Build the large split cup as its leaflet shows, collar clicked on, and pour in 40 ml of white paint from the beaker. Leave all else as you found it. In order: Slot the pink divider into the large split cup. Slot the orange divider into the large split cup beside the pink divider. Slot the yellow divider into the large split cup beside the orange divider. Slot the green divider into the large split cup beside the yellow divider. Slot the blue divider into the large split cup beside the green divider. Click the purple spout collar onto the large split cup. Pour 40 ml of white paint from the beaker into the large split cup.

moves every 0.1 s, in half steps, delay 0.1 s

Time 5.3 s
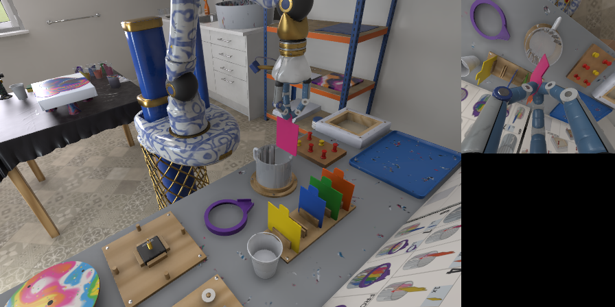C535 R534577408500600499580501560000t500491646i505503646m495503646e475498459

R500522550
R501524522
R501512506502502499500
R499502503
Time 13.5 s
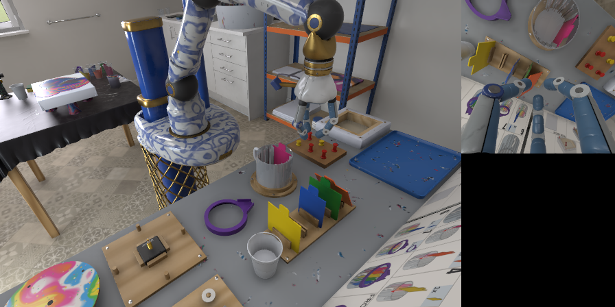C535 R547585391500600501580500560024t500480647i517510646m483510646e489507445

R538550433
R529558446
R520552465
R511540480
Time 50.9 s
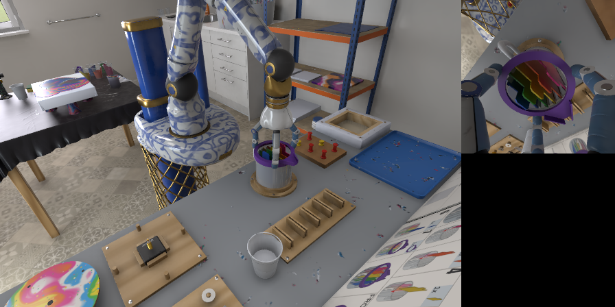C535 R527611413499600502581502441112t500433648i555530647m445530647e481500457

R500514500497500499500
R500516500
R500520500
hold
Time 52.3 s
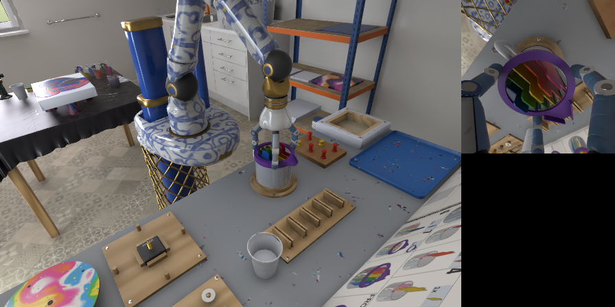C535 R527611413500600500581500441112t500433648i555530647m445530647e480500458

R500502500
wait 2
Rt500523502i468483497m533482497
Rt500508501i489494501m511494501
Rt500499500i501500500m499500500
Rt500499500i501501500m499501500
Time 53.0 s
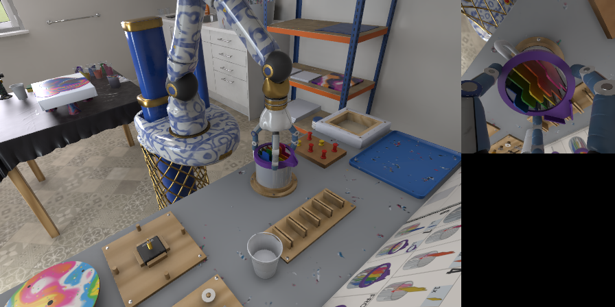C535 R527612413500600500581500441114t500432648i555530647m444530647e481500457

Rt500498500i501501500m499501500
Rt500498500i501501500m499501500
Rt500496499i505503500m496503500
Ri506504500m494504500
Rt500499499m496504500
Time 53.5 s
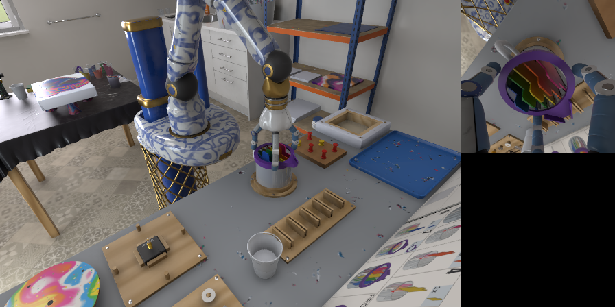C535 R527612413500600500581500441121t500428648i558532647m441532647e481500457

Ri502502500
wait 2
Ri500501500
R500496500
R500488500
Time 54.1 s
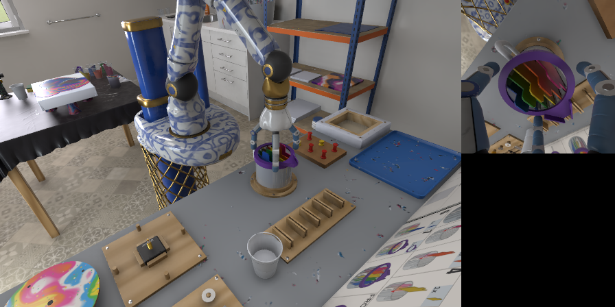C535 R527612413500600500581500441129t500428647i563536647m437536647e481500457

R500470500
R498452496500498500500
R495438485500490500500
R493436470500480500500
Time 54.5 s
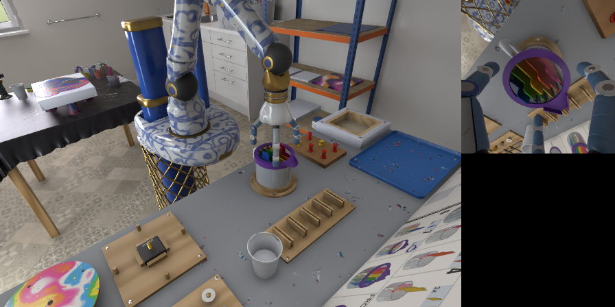C535 R527606412500600500581500442129t500427647i563536647m437536647e478499459

R491458456501472502500
R489484446501466502500
R489498441500462500500
R488500442500460500500
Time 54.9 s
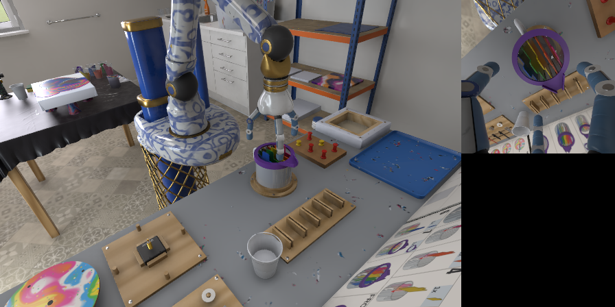C535 R525597404500600500591500458129t500427647i563536647m437536647e476499458

R488502442498462501500e519512474
R488504442498462501500
R488502444500462500500
R488502444500464500500
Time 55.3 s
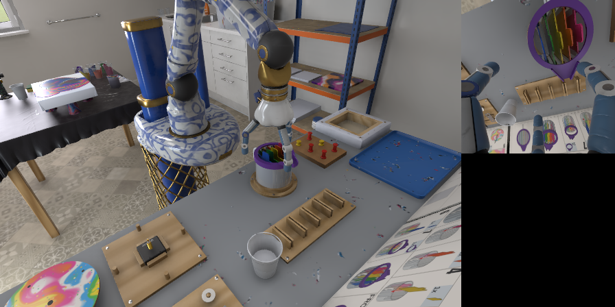C535 R523597391500600500599500486129t500427647i563536647m437536647e480501451

R488502442498464501500
R488502444498462501500
R488502444499462498500
R488502442499462498500
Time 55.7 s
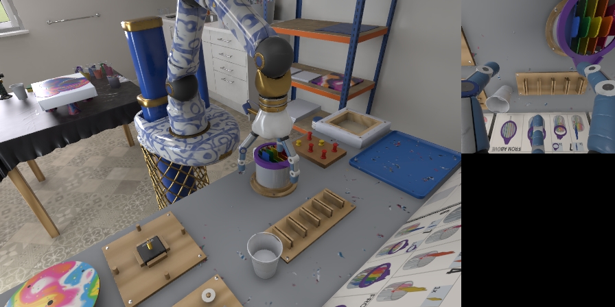C535 R520597379500600500599500514129t500427647i563536647m437536647e482505443

R488502442498462501500
R488502444498462501500
R488502444500462500500
R488502444499462498500
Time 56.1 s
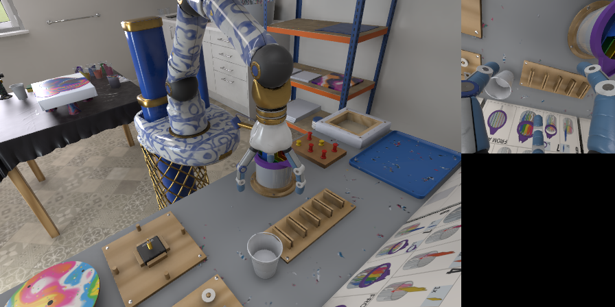C535 R518598367500600500591500541129t500427647i563536647m437536647e482510435

R488502444497464499500
R488502444498464501500
R488502444500462500500
R488502442500462500500
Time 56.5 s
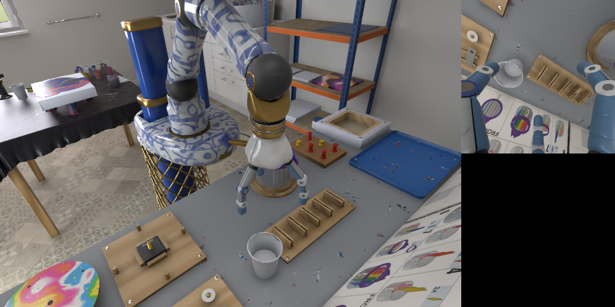C535 R515598355500600500576500565129t500427647i563536647m437536647e482516426

R488502442497462499500
R489508446497464499500
R490526452500468500500
R492546458500472500500
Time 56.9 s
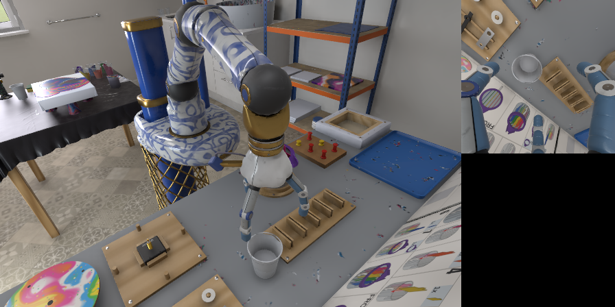C535 R513599343500600500555500584129t500427647i563536647m437536647e481524416

R496554476
R499548492497496499500
R498528501
hold
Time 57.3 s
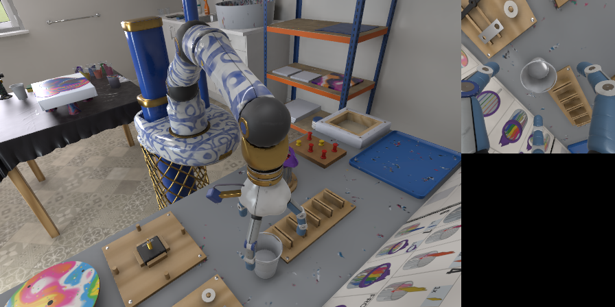C535 R512609337500600501544499590129t500427647i563536647m437536647e482532410

hold
hold
R501518502t500503500i498499500m502499500
R502536504t500509500i494496500m506496500
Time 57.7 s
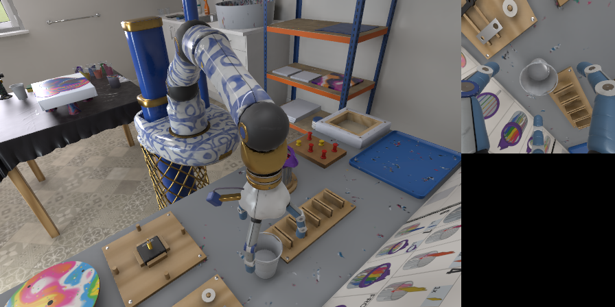C535 R512610337500600500544500590129t500427647i563536647m437536647e481531410

R502542504t500512500i491494500m509494500
R499540503i491495500m509495500
R500536500t500506500i490495500m510495500
R500532500t500504500i490495500m510495500
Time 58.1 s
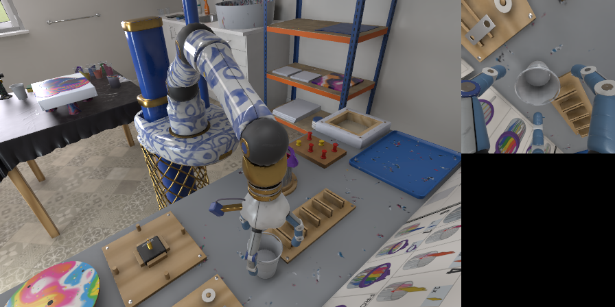C535 R512618338500600500544500590108t500439647i554531647m446531647e482533409

R500518500t500505500i490494500m510494500
Rt500506500i490494500m510494500
Rt500508500i490494500m510494500
Rt500508500i490494500m510494500
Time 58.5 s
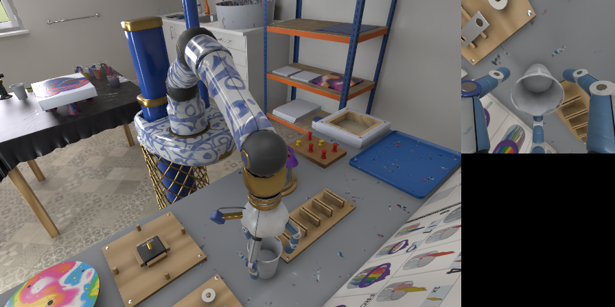C535 R512622337500600500544500590086t500445647i543525647m458525647e482535408

Rt500508500i489494500m511494500
Rt500510500i495497500m505497500
Rt500512500i499500500m500500499
Rt500512500
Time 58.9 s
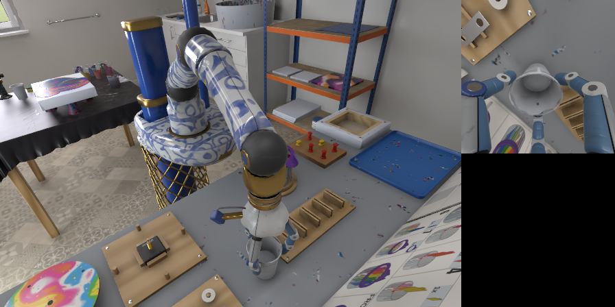C535 R512622337500600500544500590063t500456647i532519647m468518647e482534408

Rt500503499i491494497m510494497
Rt500505498i482489494m521487494
Rt500510496i476487491m527484490
R500496500t500513496i478491492m524488491
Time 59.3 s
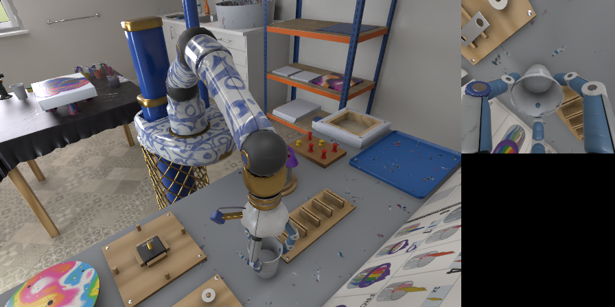C535 R512622337500600500544500590059t500460647i532516646m467518646e482534408

R501480502t500514496i478493493m523489492
R500462504m522490493
R502446514
R506440528
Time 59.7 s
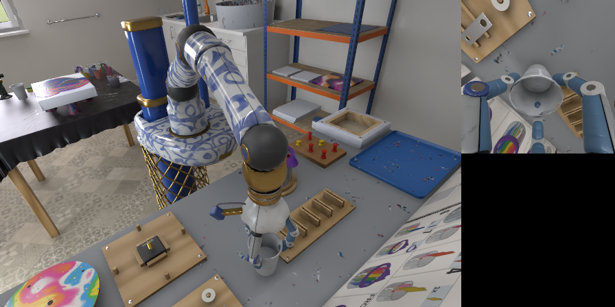C535 R512618338500600500544500590057t500461646i530516646m468518646e482533410

R511438550498500501500e505442550
R514444570497500503500e505432566
R515448583497500503500t500512497i478493493m523489492
R516448585497500503500
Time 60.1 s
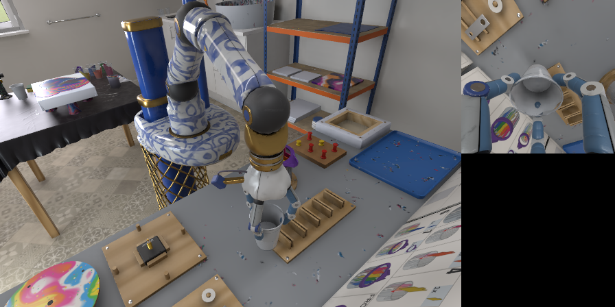C535 R514606348500600498544502590057t500461646i530516646m468518647e482521419

R517450582
R518450584499500503500
R516452585495500504500
R515456588491500504500i478494493m523490492
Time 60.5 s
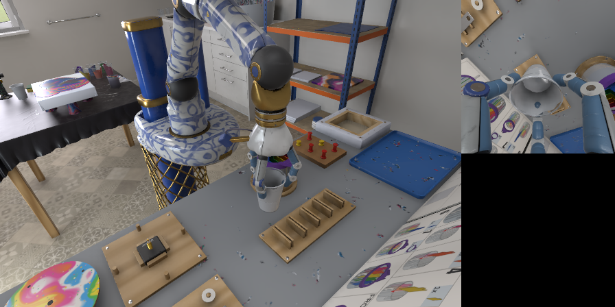C535 R517596366498600495544505590057t500461646i530517646m468518647e480508435

R514464590486500508500
R511474589481500511500
R508486582477500512500
R505494576475500513500
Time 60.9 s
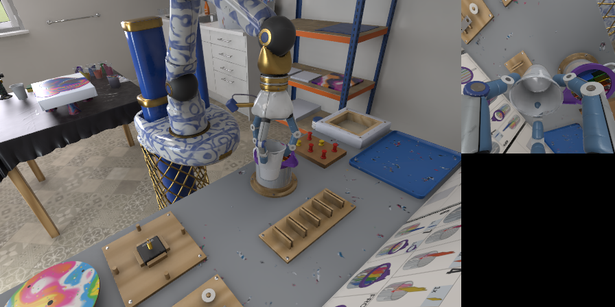C535 R520589384493598484543517588057t500461646i530517646m468518647e475500452

R506498572474500516500
R505498570473500514500
R504500568473500514500m524491492
R502502565473500514500
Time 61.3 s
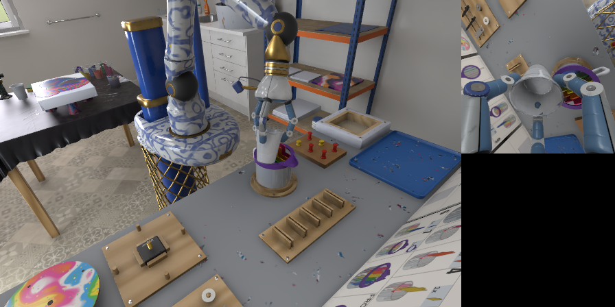C535 R520588399484592465541539583057t500461646i529517646m468518647e471496464

R503506547474500516500
R502508530474500516500
R502508514477500512500t500511498i477494492
R503508507480500509500
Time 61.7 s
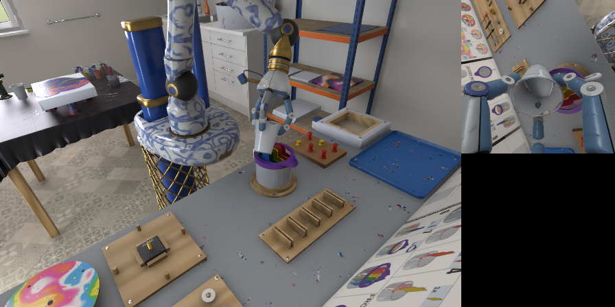C535 R520588409475581448535558573057t500461646i530517646m468519647e472496467

R502504504487500506500
hold
hold
hold
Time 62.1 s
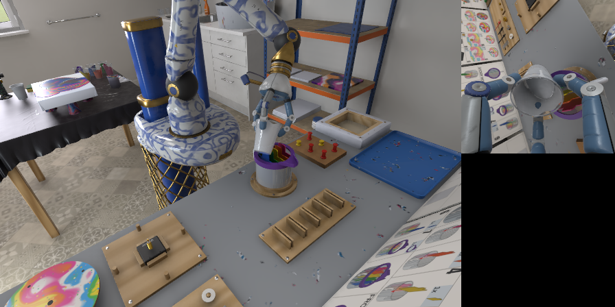C535 R521589409471574440532567567057t500462646i529518646m468519647e475497467

hold
hold
Rt500509497i477494492
hold
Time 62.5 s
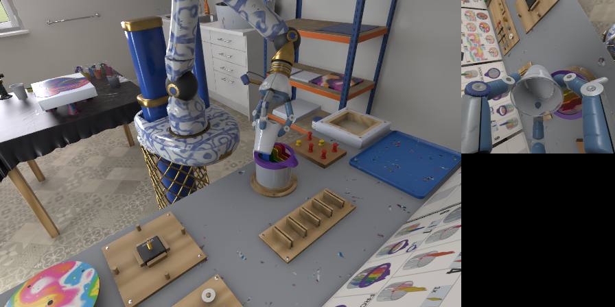C535 R521589409471574440532567567057t500462646i529518646m468519647e475497467

hold
hold
hold
hold
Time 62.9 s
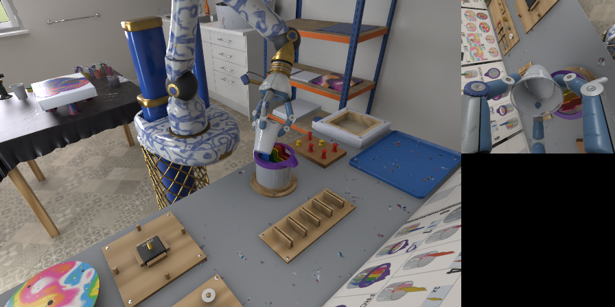C535 R521589409471575440532567567057t500462646i529518646m468519647e475497467

Rm525491491
hold
R499504503493500503500
R498508505484500507500
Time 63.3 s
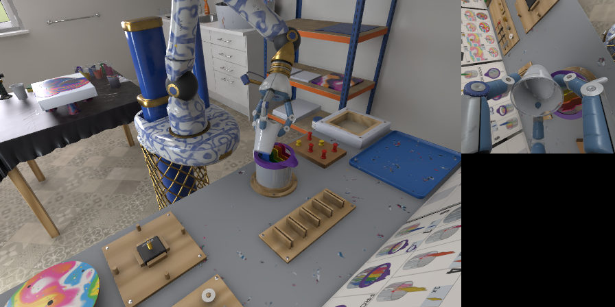C535 R521589409471575440532567567057t500462646i529518646m468519647e475497467

R500512509479500512500
R501512508477500512500t499508498i477495492
R502512505476500511500
R502514505476500511500
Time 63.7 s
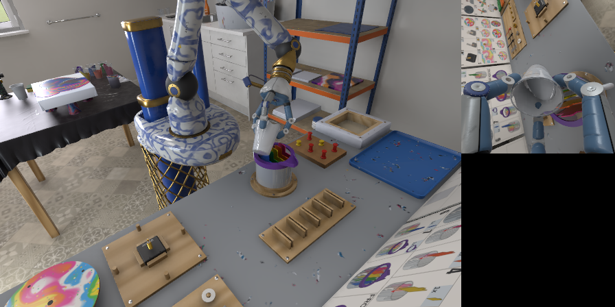C535 R521591410466563430527577557057t500462646i529518646m468519647e482499467

R502514505477500512500
R502514505477500512500
R502510505482500508500
R502506504487500506500
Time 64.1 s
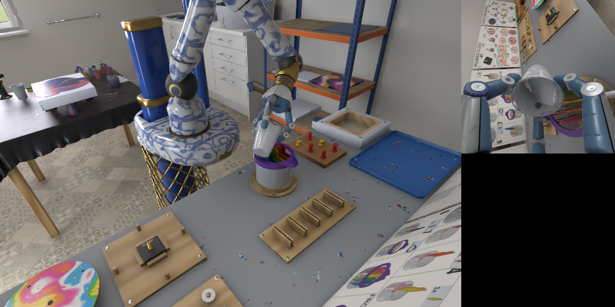C535 R521593411462548421521588543057t500462646i529518646m468519647e492503466

R499504503491502504500
R501504502493500503500
R501502502493500503500
R499502503493500505500m526492491
